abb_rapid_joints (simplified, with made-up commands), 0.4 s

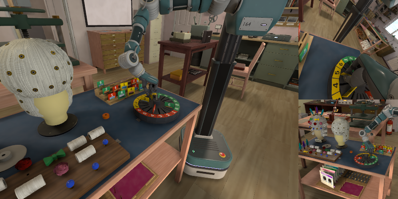R joints 37 85 -80 78 -50 74 39, 267 -465 58, 0 5 -100, -40 91 5, 0, tips 15 36 124, 17 49 125, 7 45 63, -10 43 56, -22 41 51. Torso joints 742. Base. Camera 943 -396 414, -86 -9 -50, -13 99 4
MoveAbsJ [36.8,85.3,-79.7,78.4,-50.3,73.9,39.0], v10, fine, tool0;
g_MoveTo 0.0;
Set_thumb [15.2,36.3,124.2];
Set_index [16.9,49.5,124.9];
Set_middle [6.6,45.3,62.9];
Set_ring [-10.0,43.2,55.8];
Set_little [-21.7,41.4,51.2];
Set_torso [741.5];
Set_base [0.0,0.0,0.0];

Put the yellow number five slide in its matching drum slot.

MoveAbsJ [37.2,86.1,-79.3,79.4,-50.5,74.5,39.5], v20, fine, tool0;
Set_thumb [15.1,33.9,124.3];
Set_index [16.7,53.1,126.0];
Set_middle [6.6,45.0,62.7];
Set_ring [-10.3,42.7,55.9];
Set_little [-21.1,40.9,51.6];
Set_base [-0.1,-0.1,0.0];
